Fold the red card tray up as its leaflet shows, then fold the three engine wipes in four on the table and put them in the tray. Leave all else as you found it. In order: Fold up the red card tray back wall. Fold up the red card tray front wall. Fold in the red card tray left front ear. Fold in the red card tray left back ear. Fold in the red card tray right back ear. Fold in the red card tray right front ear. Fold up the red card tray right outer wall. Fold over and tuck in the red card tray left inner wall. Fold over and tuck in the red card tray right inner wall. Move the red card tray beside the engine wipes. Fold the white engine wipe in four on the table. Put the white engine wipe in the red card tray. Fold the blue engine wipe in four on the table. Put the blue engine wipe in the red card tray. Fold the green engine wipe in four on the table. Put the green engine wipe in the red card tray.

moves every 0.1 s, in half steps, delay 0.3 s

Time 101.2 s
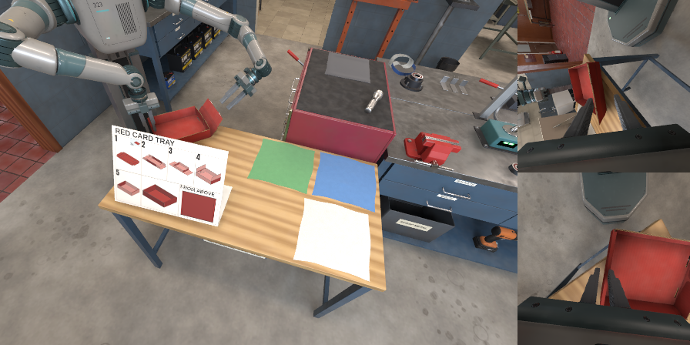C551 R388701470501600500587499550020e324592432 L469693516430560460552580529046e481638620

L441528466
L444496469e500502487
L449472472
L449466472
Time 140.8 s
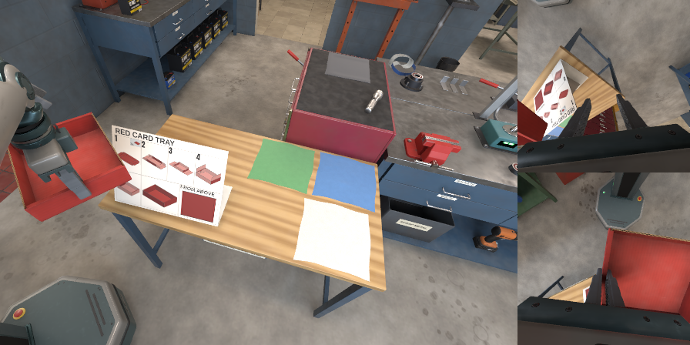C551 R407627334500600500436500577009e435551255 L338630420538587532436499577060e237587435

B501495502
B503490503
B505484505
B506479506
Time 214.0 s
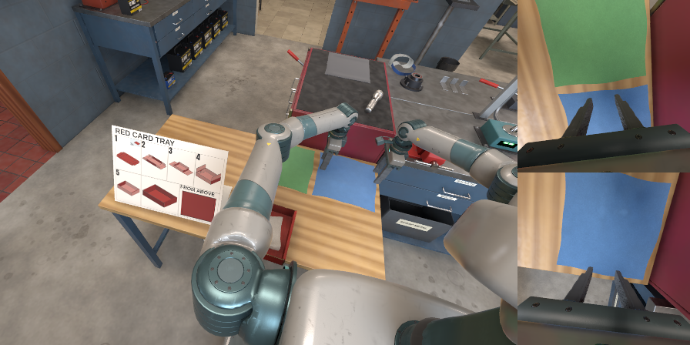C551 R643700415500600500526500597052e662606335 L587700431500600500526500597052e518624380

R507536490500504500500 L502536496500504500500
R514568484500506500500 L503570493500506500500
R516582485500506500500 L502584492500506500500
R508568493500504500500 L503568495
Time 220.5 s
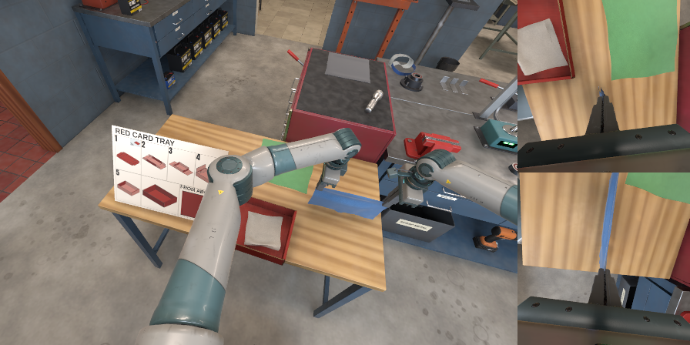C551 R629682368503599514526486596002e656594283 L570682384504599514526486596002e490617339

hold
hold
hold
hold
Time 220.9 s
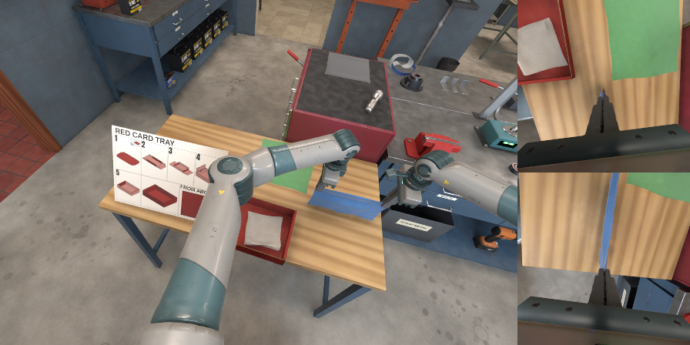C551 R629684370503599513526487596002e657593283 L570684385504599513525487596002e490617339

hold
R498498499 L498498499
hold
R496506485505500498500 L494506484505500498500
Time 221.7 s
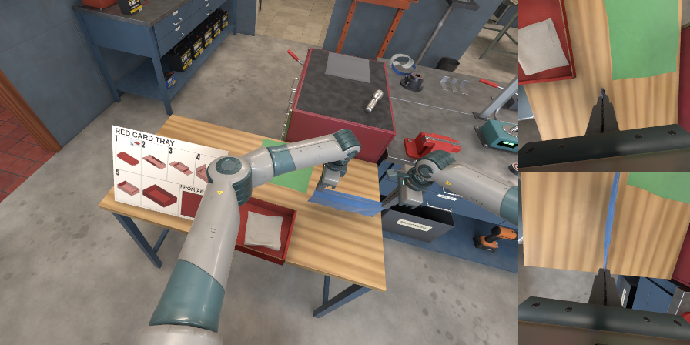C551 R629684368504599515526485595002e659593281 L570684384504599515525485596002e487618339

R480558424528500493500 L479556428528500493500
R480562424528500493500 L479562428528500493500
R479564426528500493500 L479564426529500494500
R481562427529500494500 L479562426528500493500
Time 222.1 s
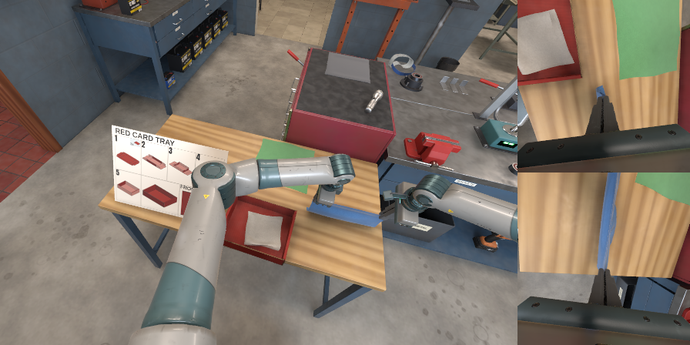C551 R626692358507596528525471592002e667594273 L567692373508596528524471592002e477625339

R480560429530500492500 L480560429528500493500
R481554432528500493500e521574474 L480554433528500493500e486554482
R482548439526500492500e514572480 L482548439528500493500
R485540447523500493500e512570479 L486538445523500493500
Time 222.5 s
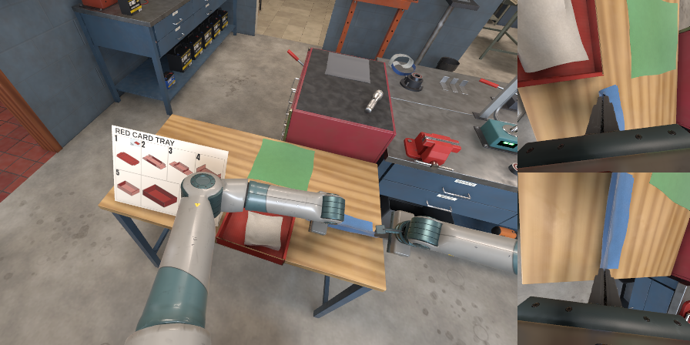C551 R623703346511589544523455586002e673603267 L564703361512589544523454586002e471635336

R487532452520500494500e509564480 L485532451520500494500
R490520464515500496500e504546486 L490520464
R494510480e501526494 L494510480508500497500
Re497510501
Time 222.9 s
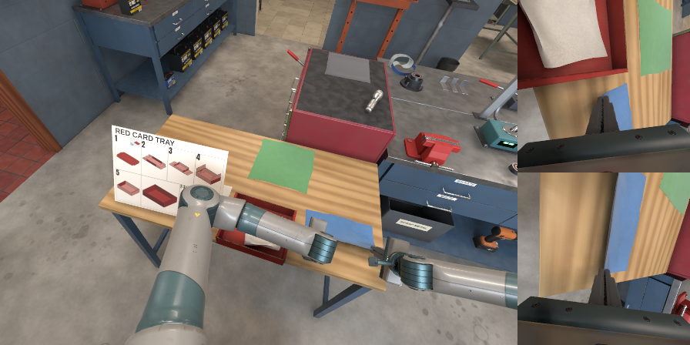C551 R620711336515581557520441578002e676615263 L561711351516581557521441578002e469643333

hold
hold
hold
hold
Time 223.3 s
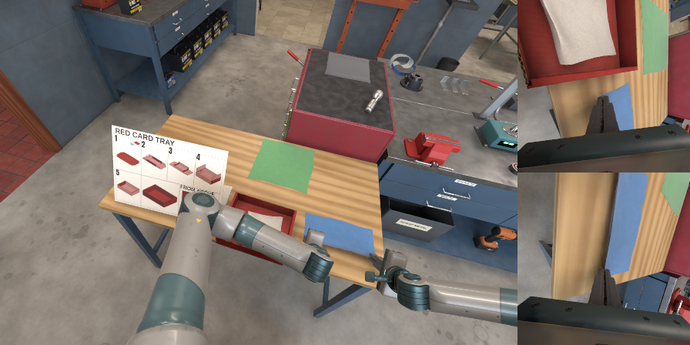C551 R619713332516578561520437575002e676618262 L560713348517578561520437575002e469646332

R499498497
hold
R500498496
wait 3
R498498499502500501512 L498498499500500500512
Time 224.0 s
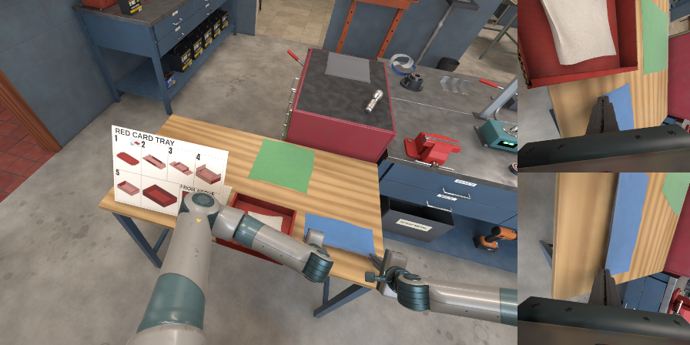C551 R619713332515578561520437575002e676618262 L560713348517578561520437575002e469646332

R498494504 L498496504
R498494504500500500511 L499498502499500502510
R500492509 L499494506
R499494502497500501503 L497496501497500501503
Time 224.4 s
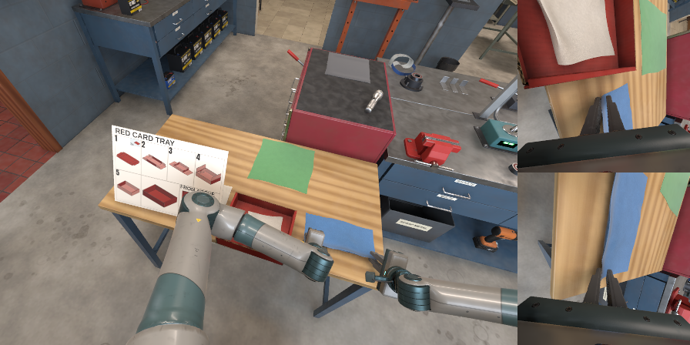C551 R620712333515577561520437575014e677618262 L560712348517577561520437575013e469645332

R494490489493500501500 L494492489493500501500
R490486469488500503500 L490486469488500503503
R486472456482500505500 L488472455482500505500
R486462454478498505504e501444503 L488464450478498505500
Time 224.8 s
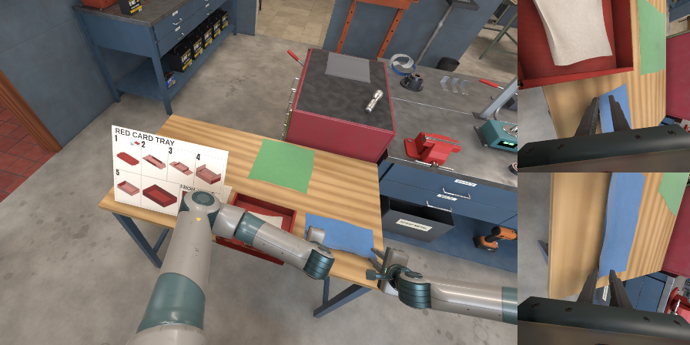C551 R620711333515578560520438576026e677616262 L560711349517578560520438576025e469644333

R487464476473488501500 L497464463478488499500
R487470505473476496500 L508474477484476492503
R488478525474468494500 L518482491489468486500
R486478533475464493503 L522484495491466482500
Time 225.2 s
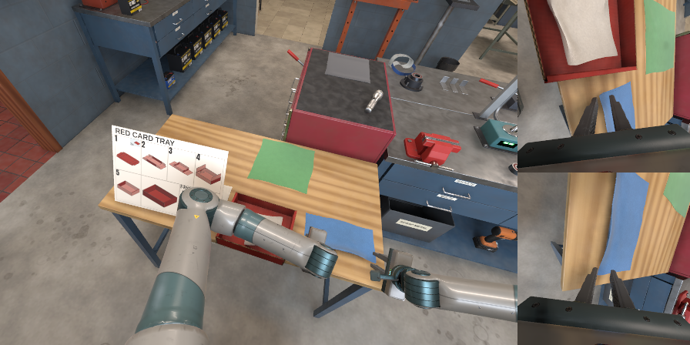C551 R618706327512585551520448583030e677608262 L559706342514585551520447583028e469641334

R488478534475464493500e473452529 L522482495491464482500
R489476532475462493500e470466530 L520482494491464482504
R489476532475462493500e471470528 L521484492492464483500
R489476532477462493503 L523482493493466481500
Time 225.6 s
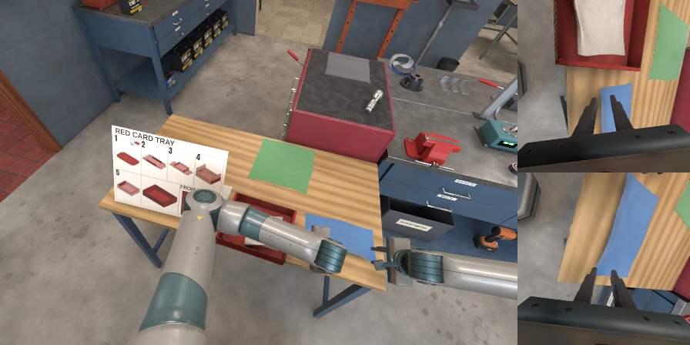C551 R616703332507592539500461592033e673597267 L562703341512587548498452588031e473644333

R489478532477462492500 L521484492493466481500
R489478532477462492500 L520482494493464481503
R486480533477462493500 L522486495492464483500e526514492
R485484533476462495504 L524488496492464483500
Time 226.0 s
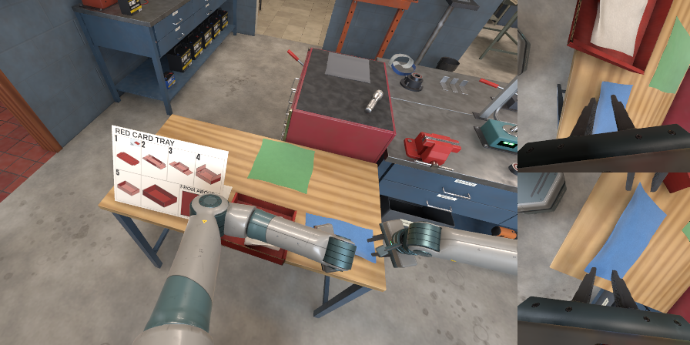C551 R614699337504596526478475594036e668592272 L566701340512588546475458587035e477648332

R480490533478460499500 L528494498492464483500
R476500533481460502500 L529500498492464483504
R474508532482460505500 L529506500492464483500
R471510533483460508504 L530506501495464482500
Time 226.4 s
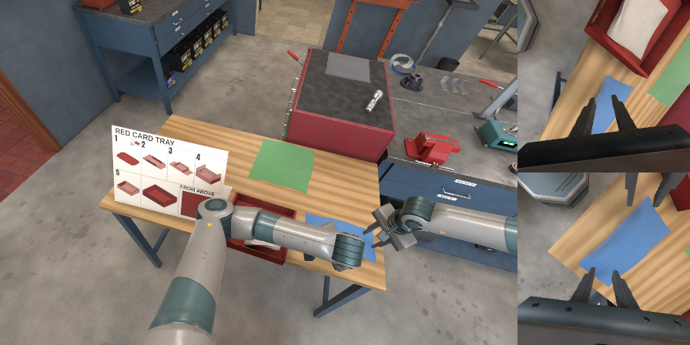C551 R612697344502599513456489589040e661590279 L571699339511589544453466581038e482651330

R471512533483458508500 L529508500494464484500
R469512532483458508500 L531506499494464484504
R470512530483458508500 L530508501494464484500
R471510533483460508504 L531508499495464482500
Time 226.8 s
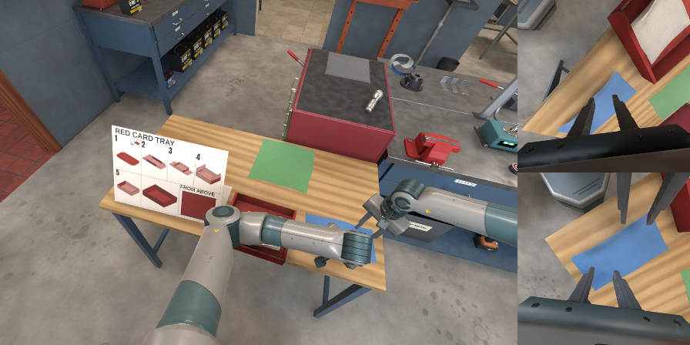C551 R608698349497600503438496579044e656594283 L575700339511590542435474572042e486654328

R472512531483460508500 L530508501495464482500
R472512531483458508500 L531506499495464482504
R472512531483458508500 L530508501494464484500e532518484
R472512531484458506504 L532506502494464484500
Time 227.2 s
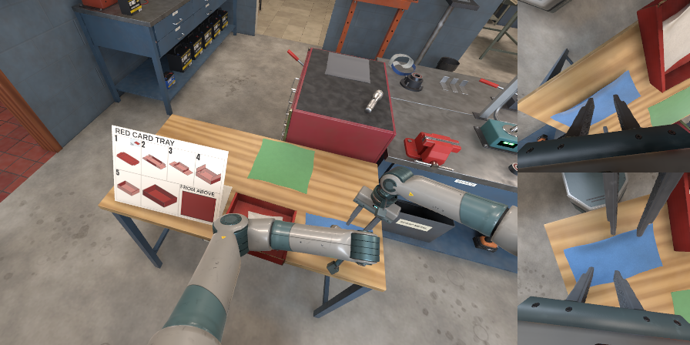C551 R603701355492599489419500559048e645603291 L582702340510591541417485554046e493660323

R472510531486460507500 L530508501494464484500
R474508527486462507500 L529506500494468484500
R481506517489472504500 L520504500497476488500
hold
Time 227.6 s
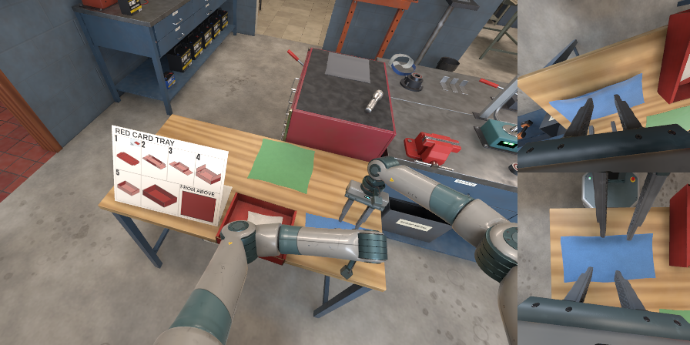C551 R599703361492597477407501537052e629612299 L587703340510591540407495535050e499664320

hold
hold
hold
hold
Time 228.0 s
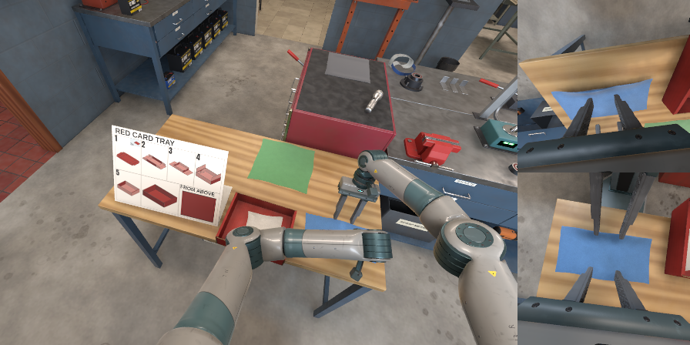C551 R596704364493595471403500525052e617617302 L590704340510591539403500525050e502666318

hold
R499508497499498502500 L506512507500496500500
R499518497498494504500 L510528516499494497500
R497530496496494505500 L510538516
R498534495 L506538511
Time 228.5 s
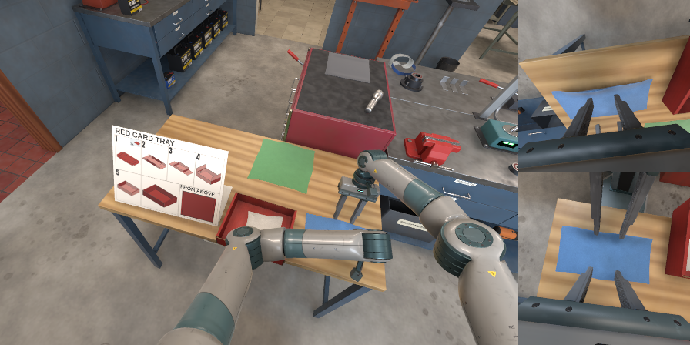C551 R596704364493596471403500525052e616617302 L590705341510591539403500525050e502666318

R494530490497498501500 L499528497
R496524485 L495520487
R497518483 L494512480
R499514484 L496508480
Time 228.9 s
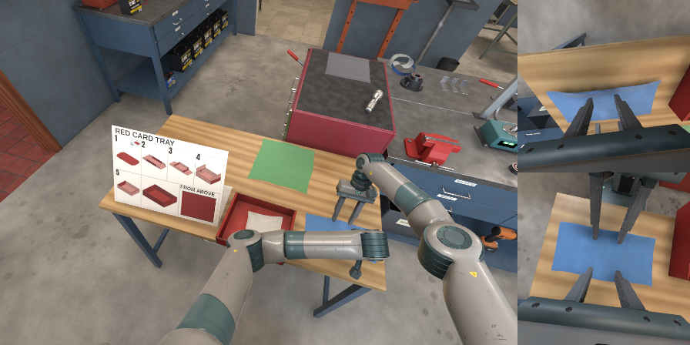C551 R596710364491595469403498522052e610623302 L592711343510592539403501523050e502668316

R499512488 L496506485
R498510495 L497506492
hold
hold
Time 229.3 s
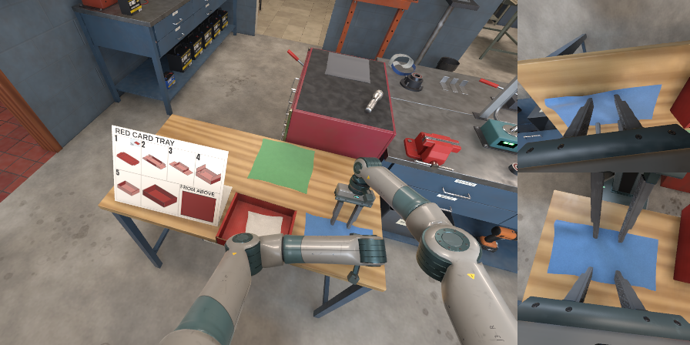C551 R596713362492595469402499522052e611624302 L591713340511591539403501523050e501670315

L499502497500500500503
L499502497500500500503
R498502495 L499502497500498500497
hold
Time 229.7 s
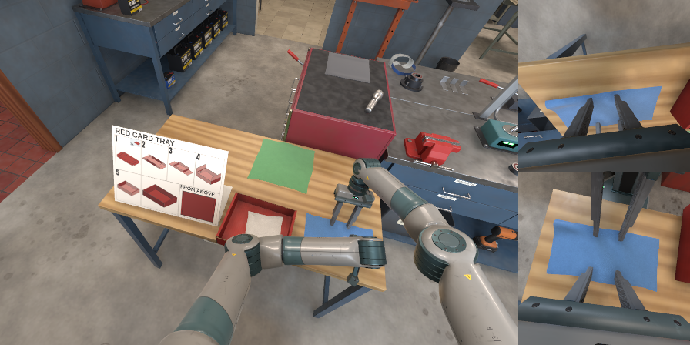C551 R596714362492595469403499522052e610625302 L591713340511591540403501523053e501670315

hold
hold
R498502495499500502497 L499502497498500499497
R498502495499500502496 L498502499498500499496
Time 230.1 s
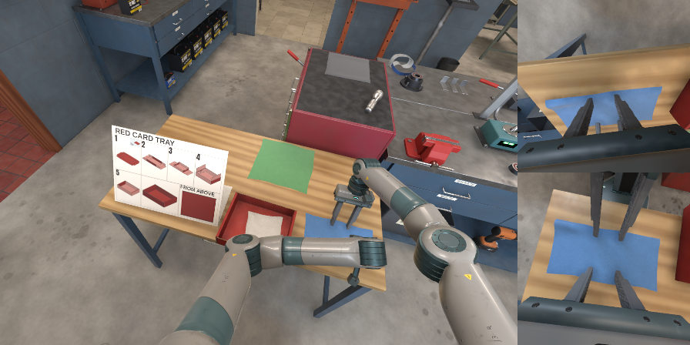C551 R596714362492595469402499522052e610625302 L591713340510591540402501522050e501670315

L500502500500500500497
R498502495502500501497
L501502498500500500497
R498502495502500501497
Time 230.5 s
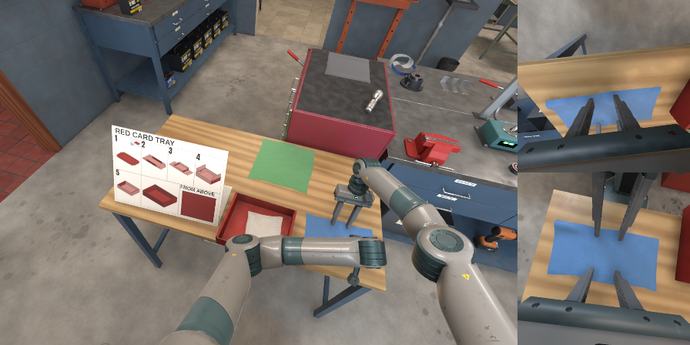C551 R596714362492594468402499522048e609626302 L591713340510591540402501522044e501670315

L499502497498500499497
R498502495499500502497
L499502497500500500497
R498502495499500502497
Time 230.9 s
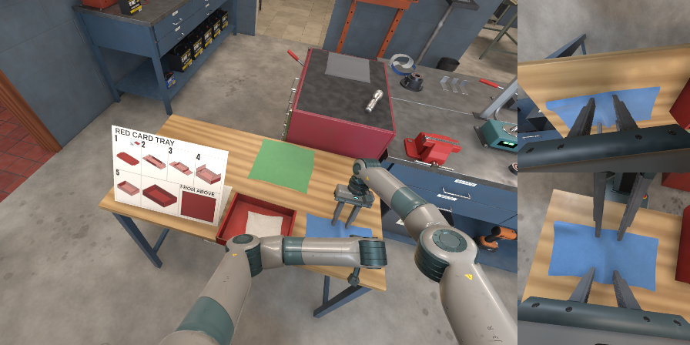C551 R596714362492595469402499522043e610625302 L591713340510591540402501522038e501670315

L501502498500500500497
R498502495502502501497
L501502498498500499497
R498502495502500501497
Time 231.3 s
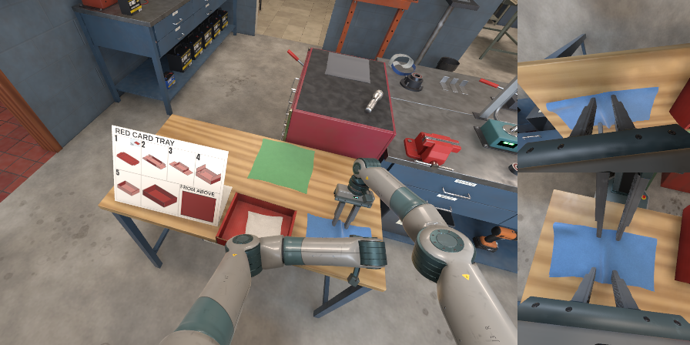C551 R596714362492594468402499522037e609626302 L591713340510591540402501522033e501670315

L501502498500500500497
R498502495500500500497
L499502497500500500497
R498502495499500502497
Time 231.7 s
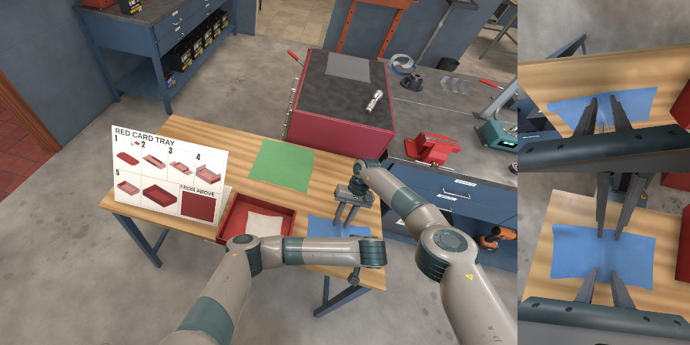C551 R596714362492595469403499522032e611625302 L591713340510591539402501522027e501670315

L499502497498500499497
R498502495500500500497
L498502499500500500497
R498502495500500500497
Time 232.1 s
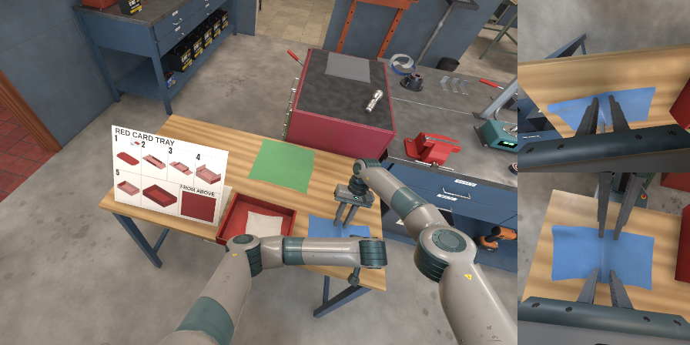C551 R596714362491594468403499522026e610625302 L591713340510591540402501522022e501670315

L498502499500500500497
R500502496502500501497
L498502499500500500497
R500502496500500500497
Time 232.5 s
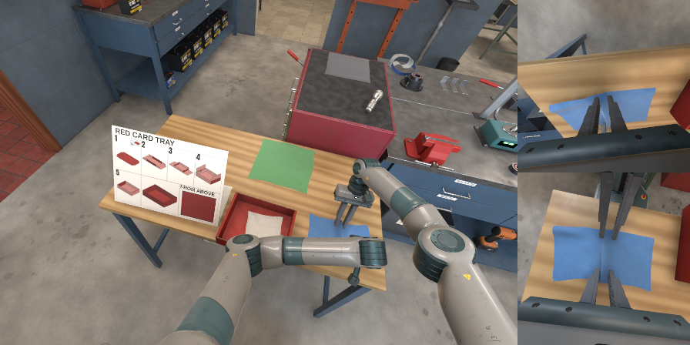C551 R596714362492594468403499522020e609626302 L591713340510591540402501522017e501670315

L498502499500500500497
R498502495500500500497
L498504499499500502497
R501502494500500500497
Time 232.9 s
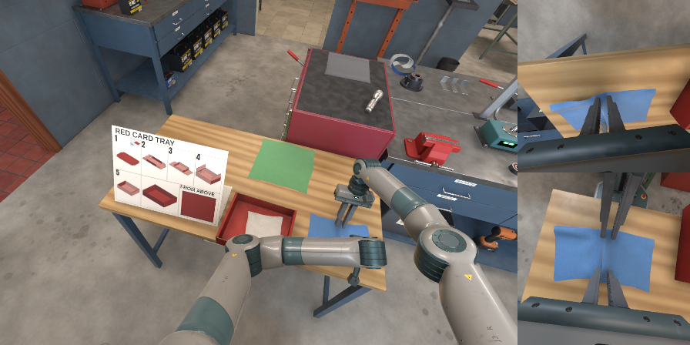C551 R596714363492594468403499522015e609626302 L591713340510591540403501522012e501670315

L499504497499500502497
R501502494500500500497
hold
hold
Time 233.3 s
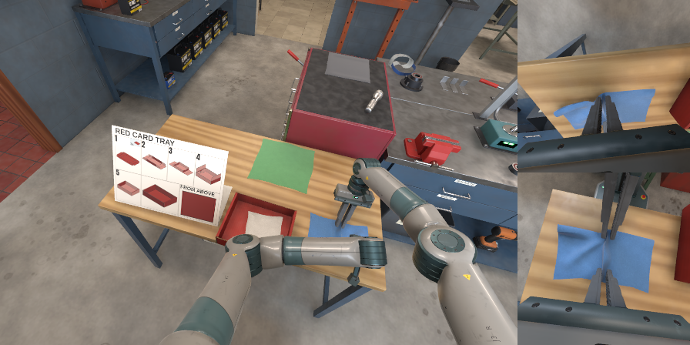C551 R595714362491594468403499522011e609626302 L591713340510591540402501522007e501670315

hold
hold
R500502496500500500497 L499504497500500500497
L499502497
R500492496500500500497 L499492497
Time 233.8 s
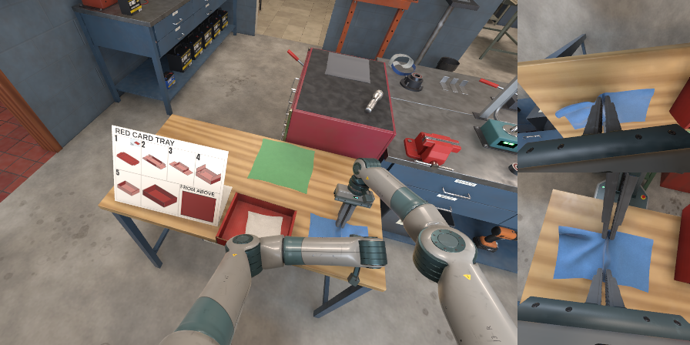C551 R595714362491595468403499522008e610625302 L591713340510591540402501522007e501670315

R501478494500502500500 L499478497498502499500e499484511
R503454495500508500500 L498456499498508499497
R505434494502514501500 L494436499500514500500
R507422494502524501500 L489424504500524500500
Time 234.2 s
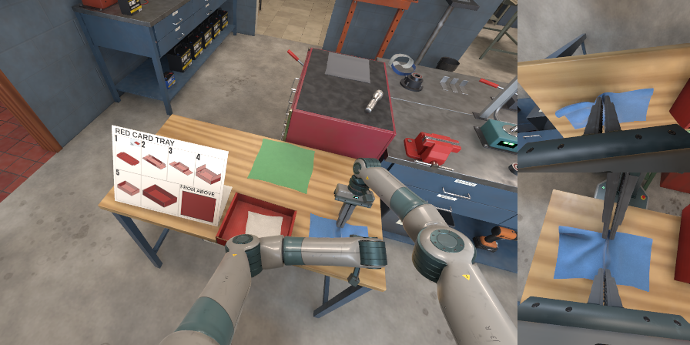C551 R595713362491594468403499522003e610625302 L591713340510591540402501522002e501670315

R512418497500534500500 L484420510500534500500
R514418504500542500500 L482418520500542500500
R513420510499546502500e529456496 L478422527499546502500
R510426516499548502500 L479428536500548500500
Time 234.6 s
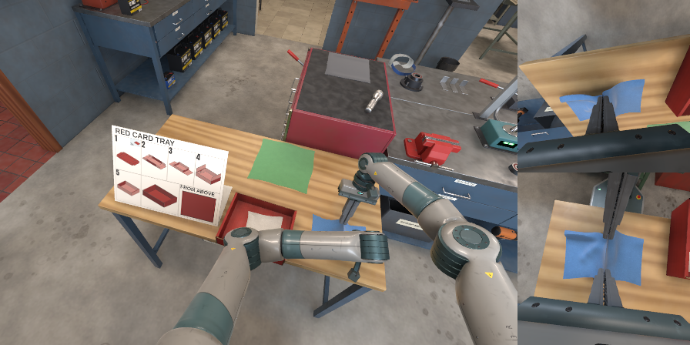C551 R597703362489595470405499532003e621615301 L590702340514591538405502532002e498664320

R509434519499548502500 L478436543500548500500
R507446523500548500500 L477446549500548500500
R508456526500548500500 L478456552500548500500
R507468528500548500500 L480468557500546500500
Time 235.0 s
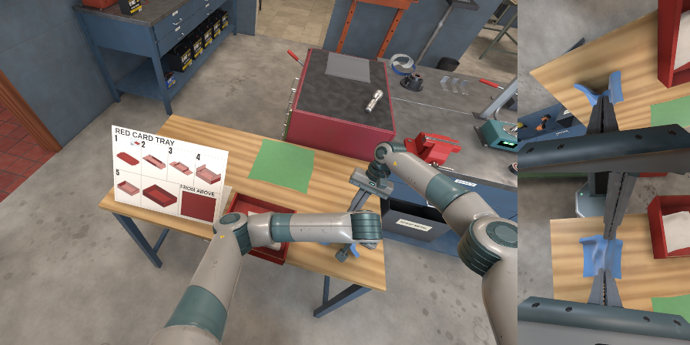C551 R599690365481595474417499556003e627608300 L586690346524591533417501556002e489655327

R506476529500548500500 L481476560500546500500
R503486530500548500500 L482484562500546500500
R502490529500548500500 L482490562500548500500
R499496526502548501500 L482494562501548498500
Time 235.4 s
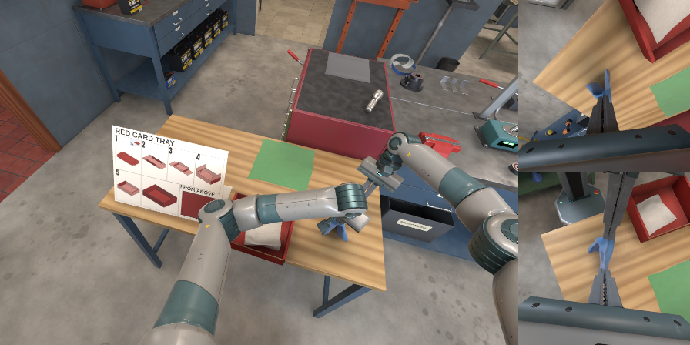C551 R600683370474594480436499577003e628605299 L583683355532592525436501577002e481648331

R500496524502548501500 L483496560501548498500
R501496522502548501500 L485498559500548500500
R500496520500548500500 L489498557500548500500
R499498517500546500500 L492498556500548500500
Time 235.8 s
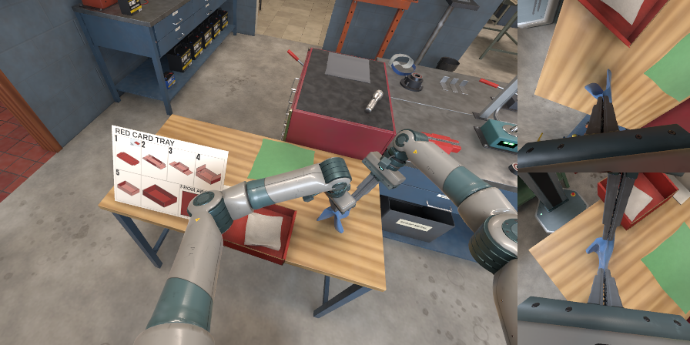C551 R601682375469594488461499592003e630605298 L580681366538592515461502592002e476643333

R497498512500546500500 L491498551503546499500
R496500509502548501500 L493498548503546499500
R496500505502548501500e527484489 L495500544503548499500
R496502498502548501500 L498502537502548501500
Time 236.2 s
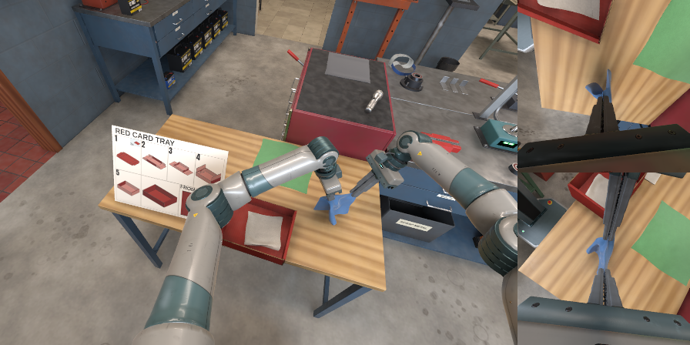C551 R601682379468595497488499599003e634603297 L578681376540592502488503599002e479639335

R496500494499546502500 L499502530502544501500
R495500491499532502500 L500500518502532501500
R496498494
hold
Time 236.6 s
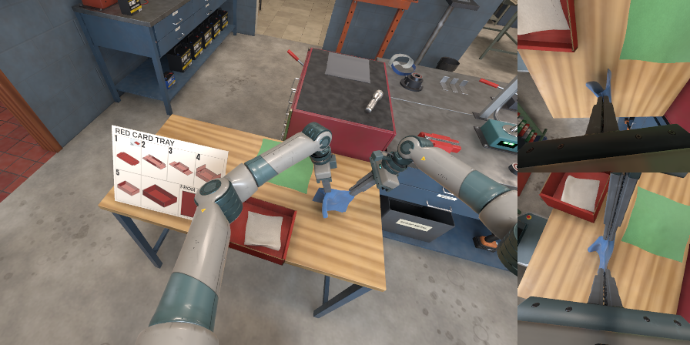C551 R600682381468595507516498599003e641599294 L578682384540591491517502599002e487633336

L496498498
hold
hold
hold
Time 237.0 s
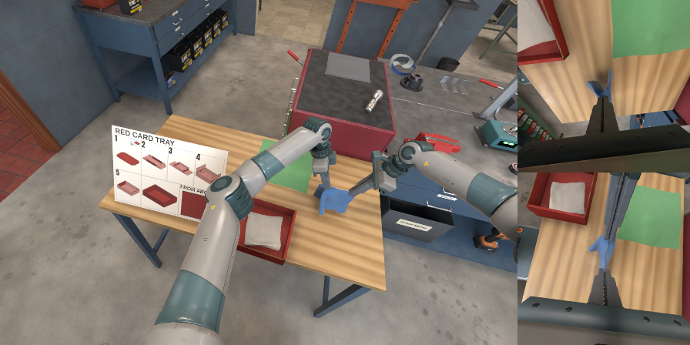C551 R600682380468594510527499596003e642598293 L578682386539591488527501596002e489632336

hold
hold
hold
hold
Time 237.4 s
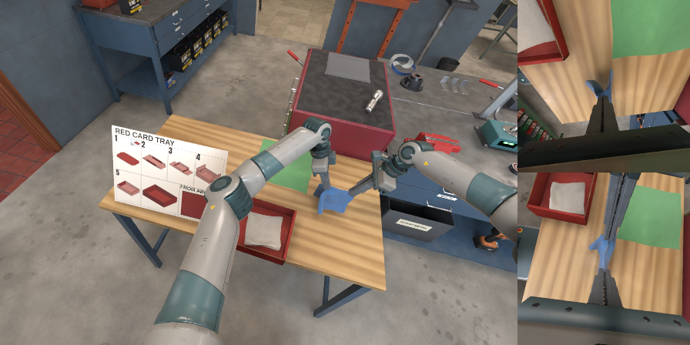C551 R599682380468594510527499596003e642598293 L578682386539591488527501596002e489632336

hold
hold
hold
hold
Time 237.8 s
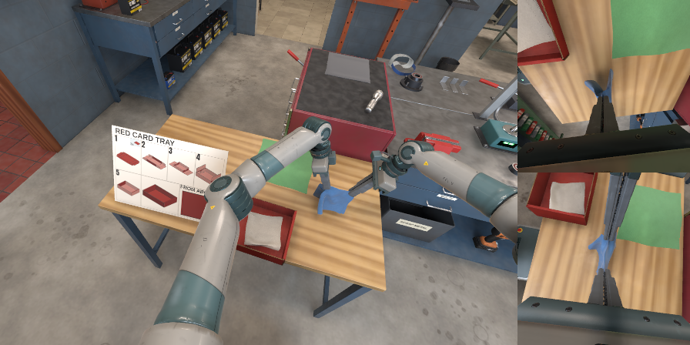C551 R599682380468594510526499596003e642598293 L578682386539591488527501596002e489632336

hold
hold
R506516483506502496500 L504516482505500498500
R512534466513502495500 L510534465512500497500
R516542441520500494500 L515544441520500494500e447556486
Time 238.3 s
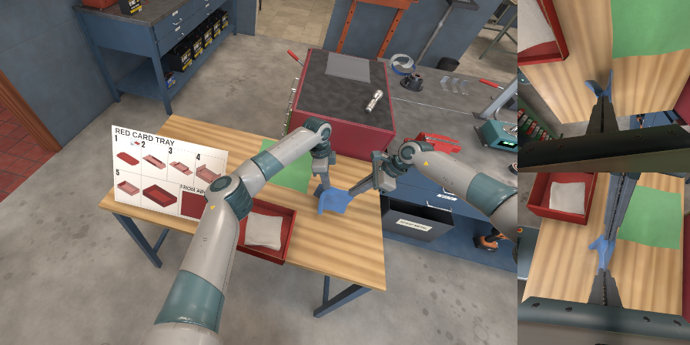C551 R599682380468594510526499596003e642598293 L578682386539591488527501596002e489632336

R519538423525500494500 L519538423526500492500e437558484
R518534409528500493500 L518536409528500491500
R514536405528500493500 L515536403527502490500
R506536412527500495500 L509538411524502491500
